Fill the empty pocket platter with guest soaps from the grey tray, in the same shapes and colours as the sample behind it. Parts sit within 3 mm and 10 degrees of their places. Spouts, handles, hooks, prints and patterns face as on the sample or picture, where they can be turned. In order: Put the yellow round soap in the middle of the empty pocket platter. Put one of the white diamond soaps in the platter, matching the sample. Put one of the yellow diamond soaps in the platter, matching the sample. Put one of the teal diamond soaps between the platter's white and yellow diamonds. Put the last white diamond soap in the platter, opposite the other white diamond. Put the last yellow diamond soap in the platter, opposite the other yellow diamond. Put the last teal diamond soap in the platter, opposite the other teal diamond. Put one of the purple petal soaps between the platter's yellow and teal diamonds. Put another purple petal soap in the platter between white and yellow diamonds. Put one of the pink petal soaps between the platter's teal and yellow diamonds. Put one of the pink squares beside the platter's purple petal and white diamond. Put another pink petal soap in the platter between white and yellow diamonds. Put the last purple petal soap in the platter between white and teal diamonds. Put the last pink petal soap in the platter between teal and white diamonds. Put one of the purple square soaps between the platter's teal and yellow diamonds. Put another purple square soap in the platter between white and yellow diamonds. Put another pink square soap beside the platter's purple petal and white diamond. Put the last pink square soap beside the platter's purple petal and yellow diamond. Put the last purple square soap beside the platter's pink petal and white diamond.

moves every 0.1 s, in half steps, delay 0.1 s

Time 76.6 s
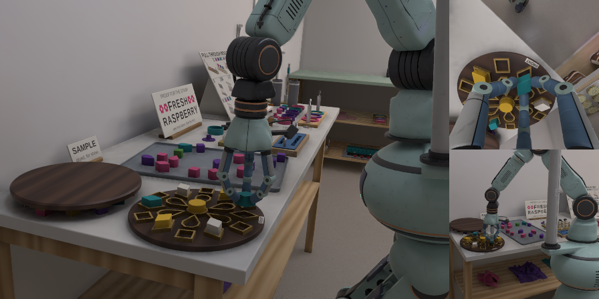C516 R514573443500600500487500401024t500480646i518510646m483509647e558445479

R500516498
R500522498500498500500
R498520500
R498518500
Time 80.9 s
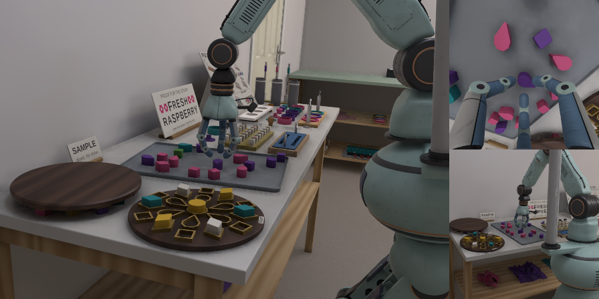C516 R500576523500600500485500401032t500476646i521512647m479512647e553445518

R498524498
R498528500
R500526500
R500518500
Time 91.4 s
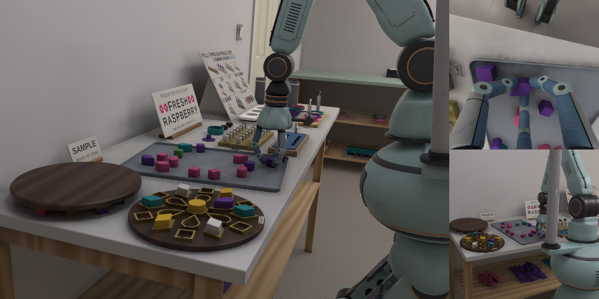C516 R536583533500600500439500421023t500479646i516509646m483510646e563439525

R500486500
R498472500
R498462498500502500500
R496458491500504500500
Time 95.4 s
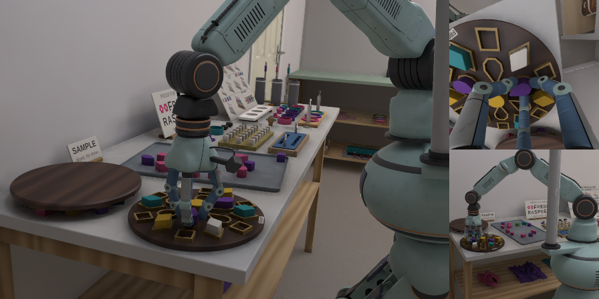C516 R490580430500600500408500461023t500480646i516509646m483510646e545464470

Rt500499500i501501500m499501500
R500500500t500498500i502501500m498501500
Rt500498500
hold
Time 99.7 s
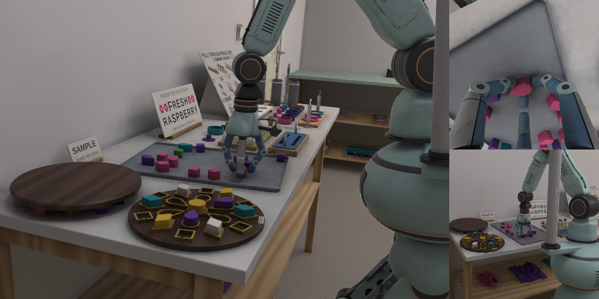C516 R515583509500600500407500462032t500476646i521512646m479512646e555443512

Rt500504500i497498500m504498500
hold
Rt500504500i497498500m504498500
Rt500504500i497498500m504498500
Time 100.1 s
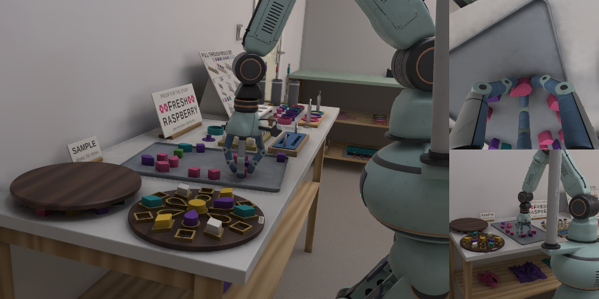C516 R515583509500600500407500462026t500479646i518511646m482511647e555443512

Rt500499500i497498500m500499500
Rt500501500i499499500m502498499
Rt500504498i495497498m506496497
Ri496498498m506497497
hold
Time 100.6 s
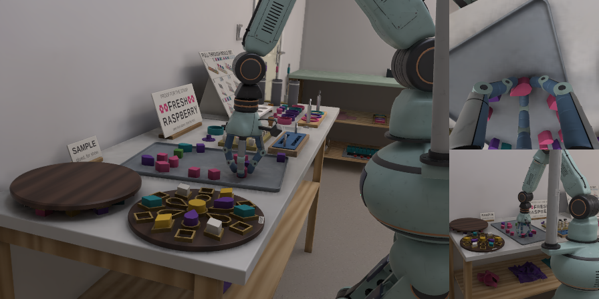C516 R515583509500600500407500462024t500480647i517510647m483510647e555443512

hold
R500486500m504497498
R500472500
R500462498500504500500
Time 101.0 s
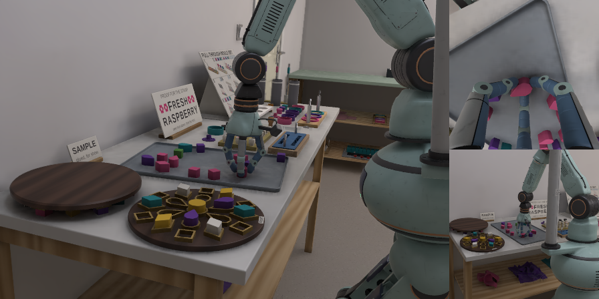C516 R515583509500600500407500462023t500480646i517510646m483510646e555443512

R496458493500510498500
R485460476500518498500
R475468458500526500500
R465478438500530500500
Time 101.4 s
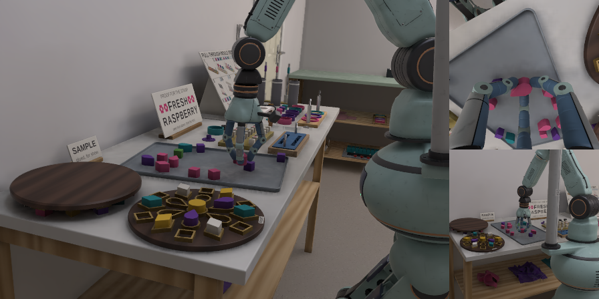C516 R515574508500600500406500467023t500480646i517510646m483510646e561438511

R459486425500530500500
R453492418500530500500
R452496414500530500500i495497498m505497498
R452498414500530500500t500505498i494497497m506496497
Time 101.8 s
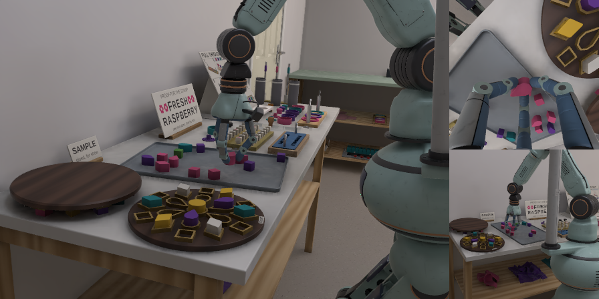C516 R505570492500600500400500491023t500480646i517510646m483510646e558440503

R452500414500532500500
R450502412498532500500
R450502412498530500500
R452502414500530502500
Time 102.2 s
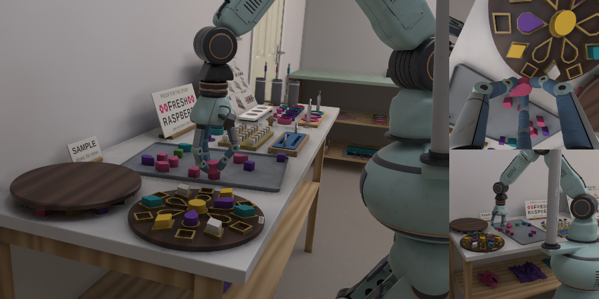C516 R495569473501600501401501515023t500480646i517509646m483510646e552446494

R452502414500532502500t500504498i496498498m505497498
R455504415498530500500t500505498i495497498m506496498
R455508419498530500500
R462512432500530502500
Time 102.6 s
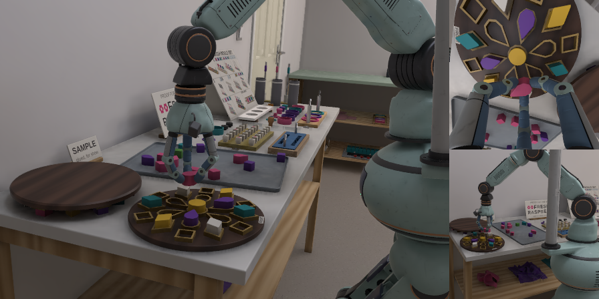C516 R486570456501600501406500535023t500480646i517510646m483510646e546455484

R468514443500530502500t500503499i497498498m504497498
R478514462498526500500
R485514476498522500500
R494510489
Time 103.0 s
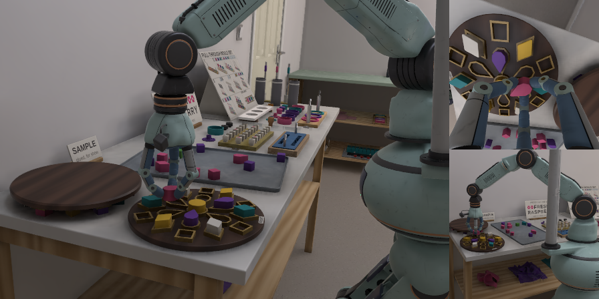C516 R478573441501600500417500556023t500480646i517509646m483510647e542464477

R500504498500504502500
hold
hold
R500508500
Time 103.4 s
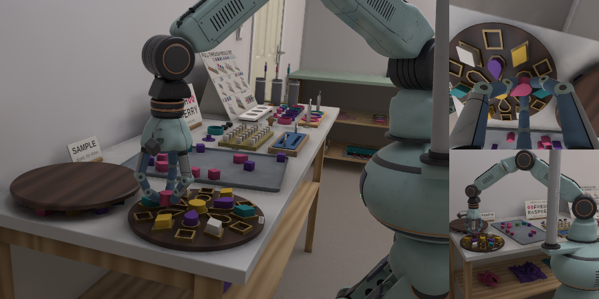C516 R477574440500600500421500561023t500480646i517509645m483510647e542465476

R500516500
R500520500500498500500
R500518500
R500516502
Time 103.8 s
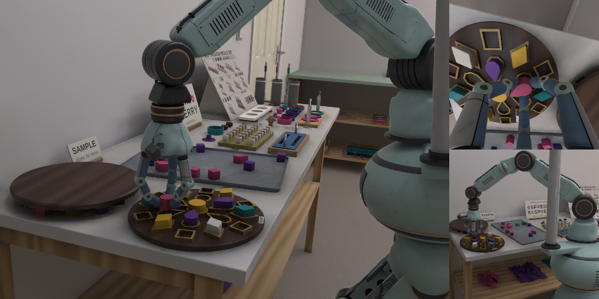C516 R477576440500600500421500561023t500480646i517509645m483510647e541467475

R500512502
R500508500
R500504500t500503499i497498499m503498498
R500502500t500501500i499499500m501499500
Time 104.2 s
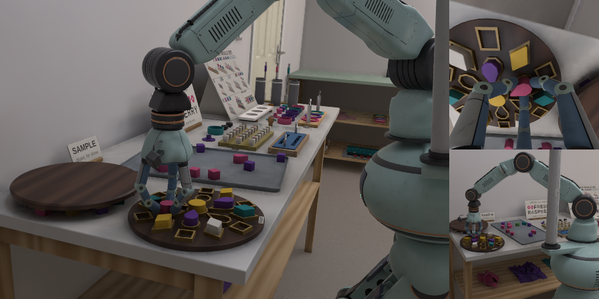C516 R477579440500600500420500560023t500480646i517509645m483510647e540468475

Rt500499500i501501500m499501500
Rt500498500i502501500m498501500
hold
hold
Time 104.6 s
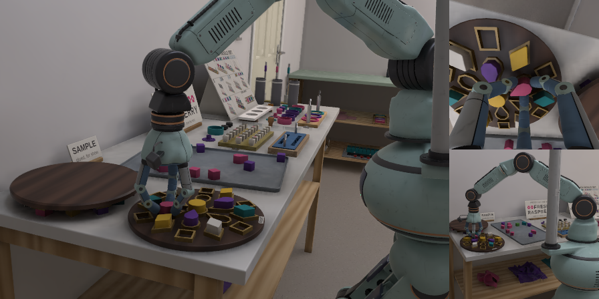C516 R477580440500600500420500560026t500479647i518510646m482511647e540468475

Rm499501500
Rt500499500m499501500
Ri501501501
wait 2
R500488500
R500476500
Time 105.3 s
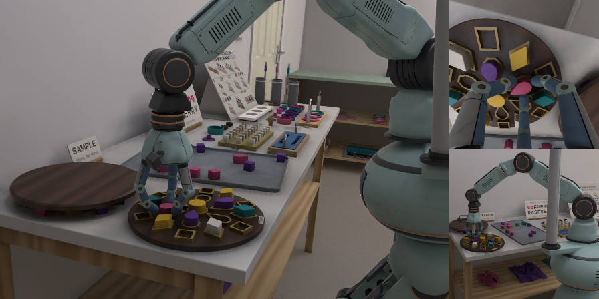C516 R477579440500600500420500560030t500477646i520511647m480512647e540468475

R498466502500496500500
R498464509500490500500
R495466527500478500500
R493472548500468498500t500498500i501501500m499501500
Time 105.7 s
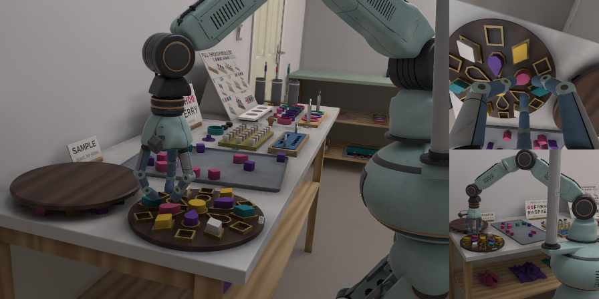C516 R477572441500600500417499556030t500477646i520511647m480512647e542465476

R490480571500464498500
R487486586500464500500t500499500
R484490595500464500500m499500500
R485494599500464500500
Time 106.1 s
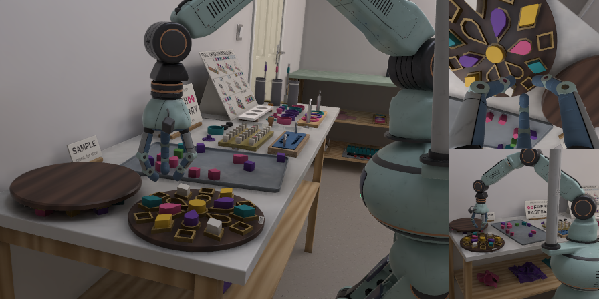C516 R475568457500600500405500532033t500475647i521512647m479513647e542460484

R483498601500464500500
R484500603500462500500
R485500601500464500500
R485500599500464500500
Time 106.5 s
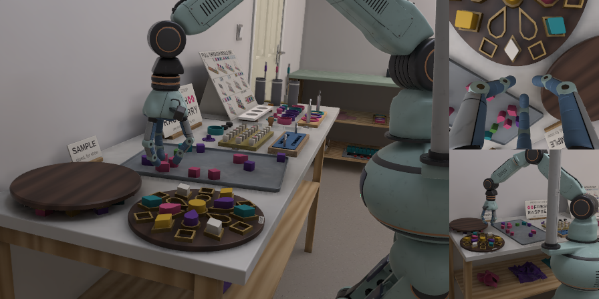C516 R471568480500600499400500505033t500475647i521512647m479512647e542458495

R485500601502464500500
R483500601502464500500
R483502601500462500500
R483506599500462500500
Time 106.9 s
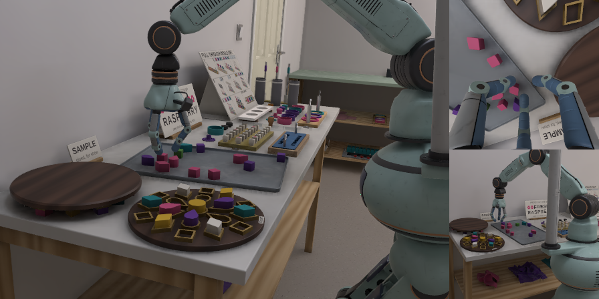C516 R467568502500600500403500478033t500475647i521512647m479512647e540458506

R484508595500464502500
R487512590502464502500
R487518580502464500500
R491526565500464500500
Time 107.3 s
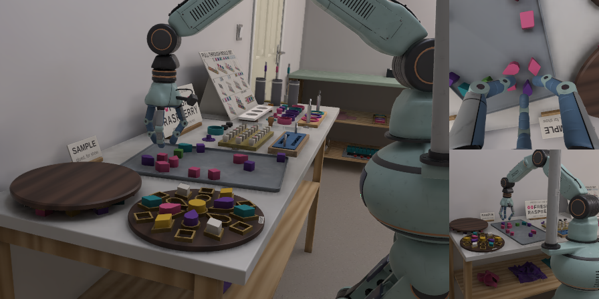C516 R464569520500600500411500455033t500475647i521512647m479512647e539462515

R493530544500468500500
R496528529500474500500
R498518513502484502500
hold
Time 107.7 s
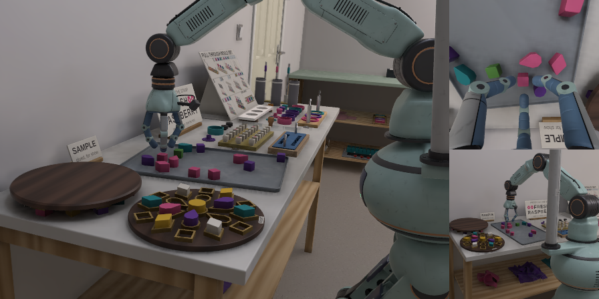C516 R463575531501600499424500435033t500475647i521512647m479512647e536468521

R500500500500500500500
hold
R500500500
hold
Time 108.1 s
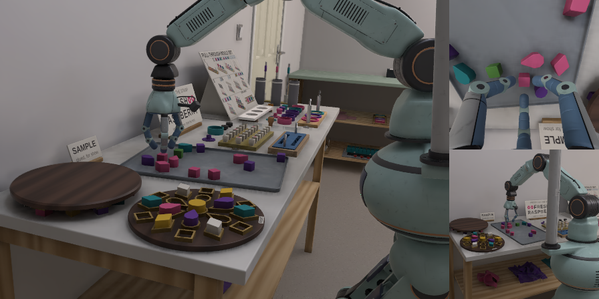C516 R463576531500600500425500433033t500475647i521512647m479512647e536468521

hold
hold
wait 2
R500510500
R500522500
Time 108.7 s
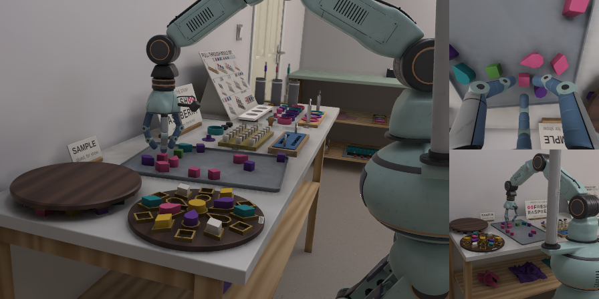C516 R463576531500600500425500433033t500475647i521512647m479512647e536468521

R500528500
R500526500
R500520500
R500512500
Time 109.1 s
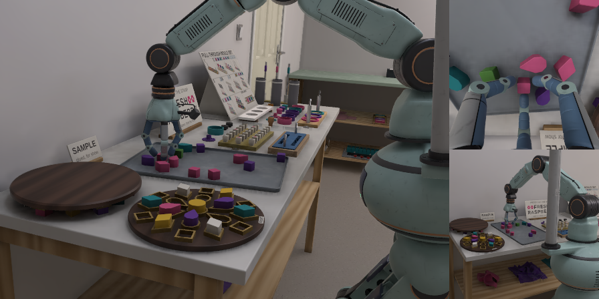C516 R463582531500600500425500433033t500475647i521512647m479512647e534471521

hold
hold
Rt500505500i495497500m504497500
hold
Rt500505500i495497500m504498500
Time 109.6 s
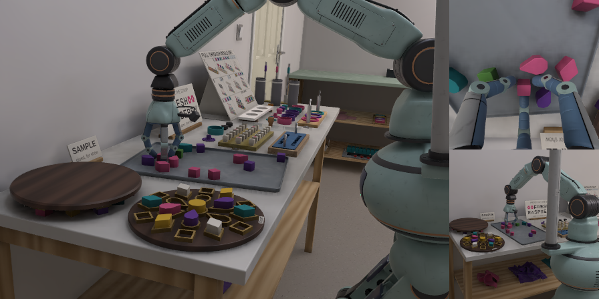C516 R463582531500600500425500433031t500477647i520512647m479512647e534472521

Rt500505500i495497500m505498500
Rt500502499i496498498m504498498
Rt500505497i492495495m508495496
hold
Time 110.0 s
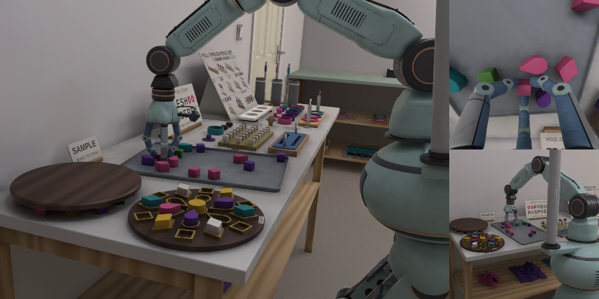C516 R463582531500600500425500433024t500480647i517510648m482510647e534472521

Ri493496497m507496497
Rm506497497
hold
hold
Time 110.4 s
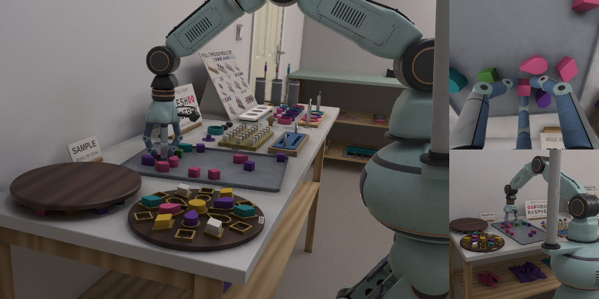C516 R463582531500600500425500433023t500480646i517509646m483509647e534472521

R500486500
R500472500
R501462496
R502462489
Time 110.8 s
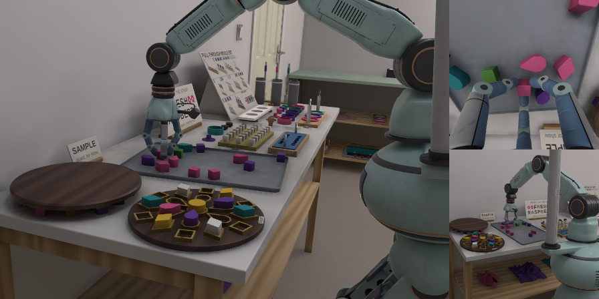C516 R463579531500600500425500433023t500480646i517509647m483510646e535470521

R505462473500498500500
R511470453500496500500
R517478431500496500500
R520484415500496500500
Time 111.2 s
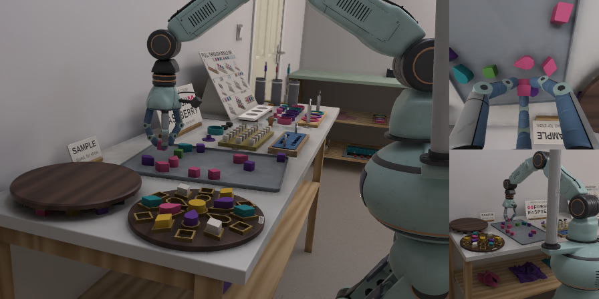C516 R464573527500600500426500433023t500480646i517509647m483510646e538464518

R522490406500496500500
R523494402500496498500
R523498400500496498500
R521498400500496500500
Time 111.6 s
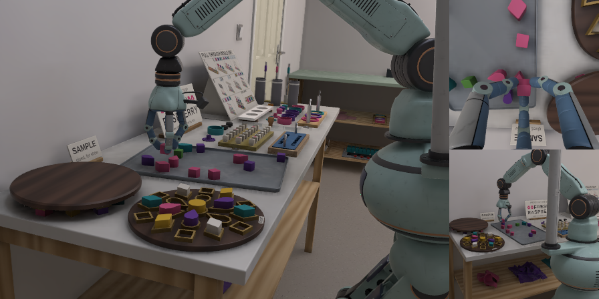C516 R469569506500600500428500430023t500480646i517509647m483510646e540458509

R523500400498496500500
R523500400498494498500
R523500400
R523500402500496500500
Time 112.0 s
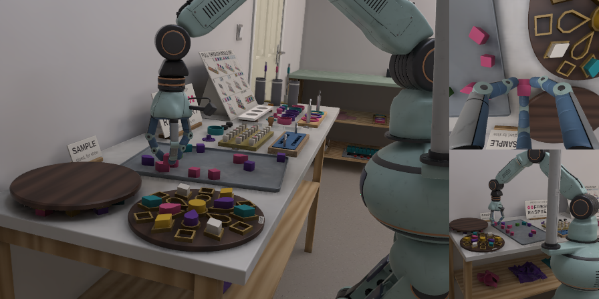C516 R474569484500600500431500428023t500480646i517509647m483510646e542456498

R523500402500496500500
R523502400500496500500
R521502402498496500500
R521500402498496500500
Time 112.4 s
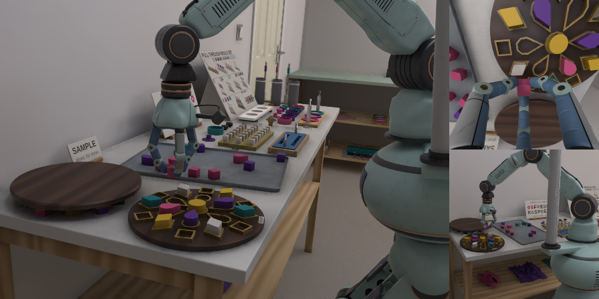C516 R478569465500600501433501426023t500480646i517509647m483510646e544456488

R523500402500496500500
R523502402500494498500
R521504402
R520506408498496500500
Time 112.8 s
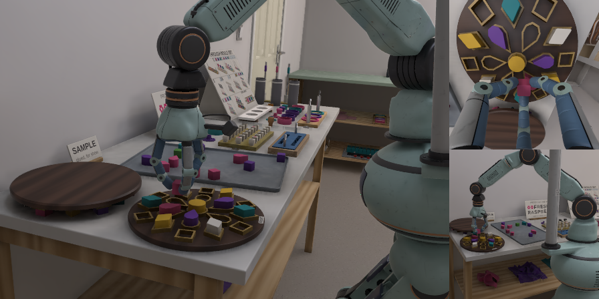C516 R484570441500600501436501423023t500480646i517509647m483510646e546459477

R519510421498496500500
R514514436500496500500
R509516455500496500500
R507514472498496500500
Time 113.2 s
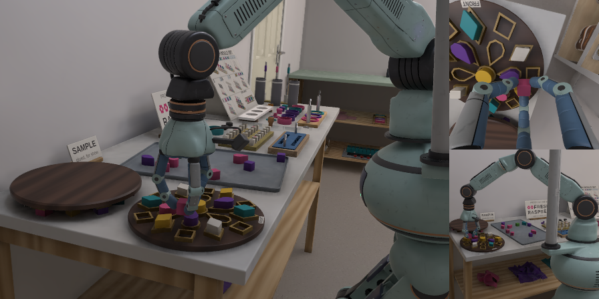C516 R488572423500600501438501422023t500480646i517509647m483510646e547464467

R504508487
hold
hold
hold
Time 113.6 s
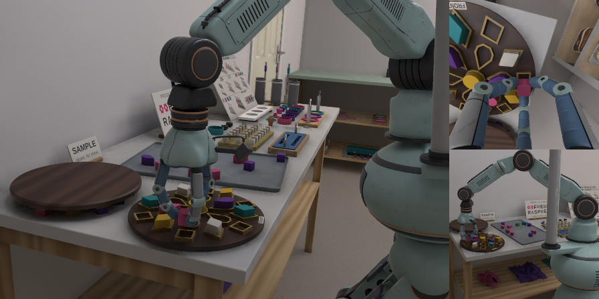C516 R489574419500600500439500421023t500480646i517509647m483510646e547465465

hold
hold
R498500502
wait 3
R500508500
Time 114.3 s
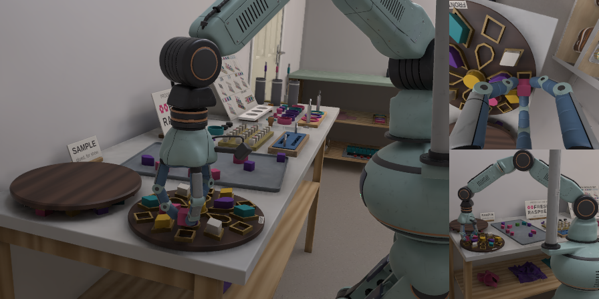C516 R489574420500600500439500421023t500480646i517509647m483510646e546465465

R500516498500498500500
R500522498
R500522500
R500516500
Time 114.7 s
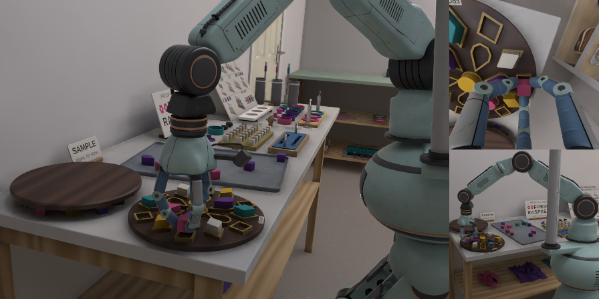C516 R489577419500600500440500420023t500480646i517509647m483510646e546467465

R502510500
R502508500
R500506500t500503499i495497497m504497498
Rt500501499i498499499m501499499
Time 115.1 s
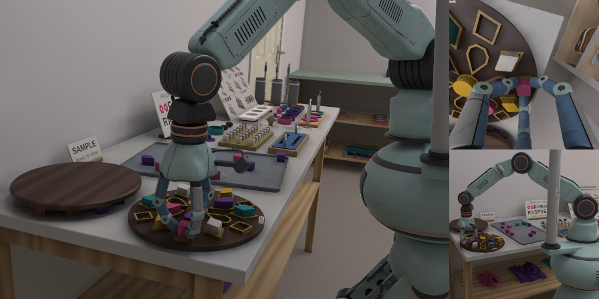C516 R489579419500600500440500420023t500480646i517509647m483510646e545468464

Rt500499500i501501500m499501500
R500500500t500497500i503501500m498502500
Rt500498500i502501500
hold
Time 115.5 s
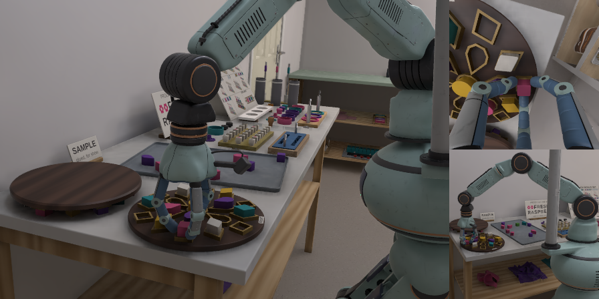C516 R489580419500600500440500420027t500478646i518510647m481511646e545469464

Ri502501500
hold
Rt500499500i501501500
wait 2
R500488500
R500476500
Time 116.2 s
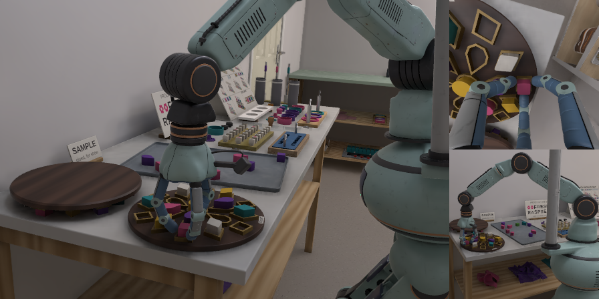C516 R489580419500600500440500420030t500476646i520512647m480511646e545469464

R501466504
R502462510502498500500
R506464529500496500500
R510472551500496500500t500499500i501500500m499501500
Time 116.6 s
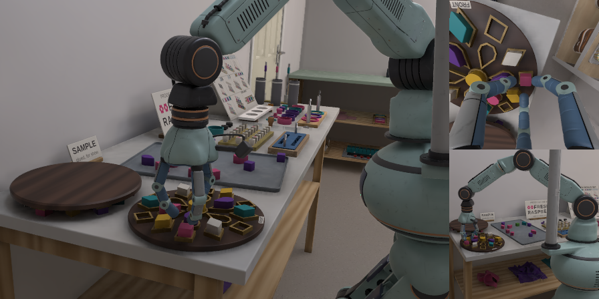C516 R489572421500600500441500419030t500476646i520512647m480511646e547465466

R517478574500496500500
R520484590500496500500
R522490600500496500500
R523496606502496500500
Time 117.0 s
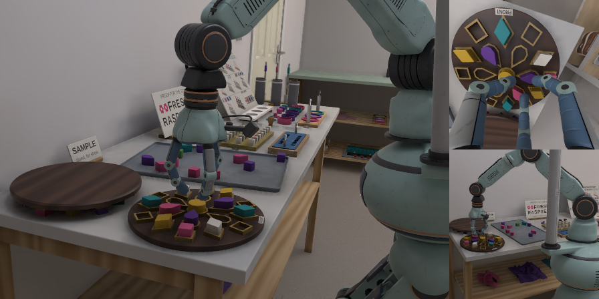C516 R492568435500600499443499418032t500476646i521512647m479512646e550455475

R523498606502496500500
R523498607502496498500
R523498606500496498500
R523500606500496500500
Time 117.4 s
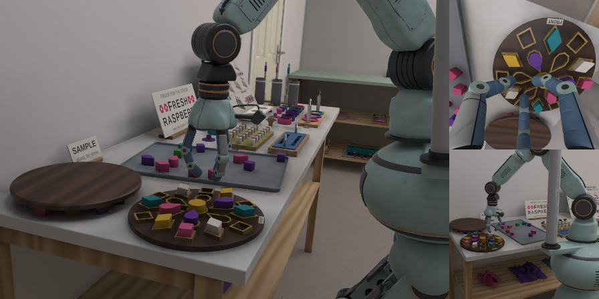C516 R498568461500600500446500416032t500475646i521512647m479512646e553446487

R523500606502496500500
R523500606502496500500
R523500606502494500500
R523500604
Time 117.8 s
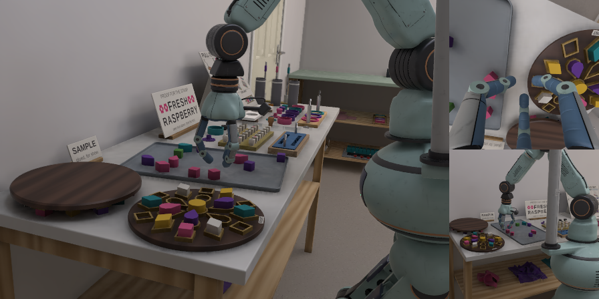C516 R502568484500600499449499414032t500475646i521512647m479512646e557441499

R523498606500496500500
R523498606500496500500
R523502607502496500500
R523504604502496500500
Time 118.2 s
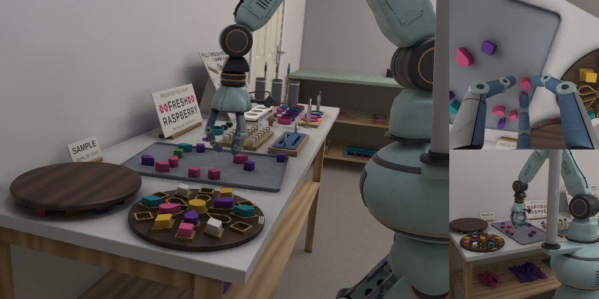C516 R507568507500600499452499413032t500475646i521512647m479512646e561438510

R522508600502496500500
R521514596502496500500
R519520584502496500500
R514524569502494500500
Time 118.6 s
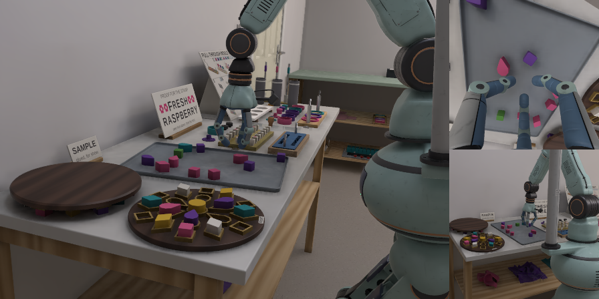C516 R511570526500600499454499411032t500475646i521512647m479512646e563438519

R509528547
R506528529502498500500
R503518514
hold
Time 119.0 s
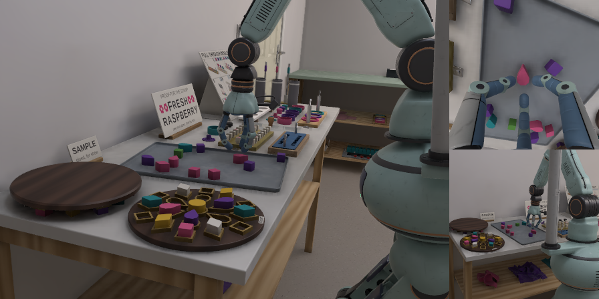C516 R514576538500600500457500410032t500475646i521512647m479512646e560441525

hold
hold
hold
R500512500
R502524500
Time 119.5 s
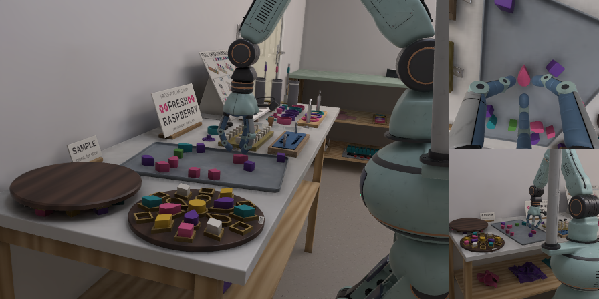C516 R513576538500600500457500410032t500475646i521512647m479512646e560441525

R502528500
R500526500
R500518500
R500512500
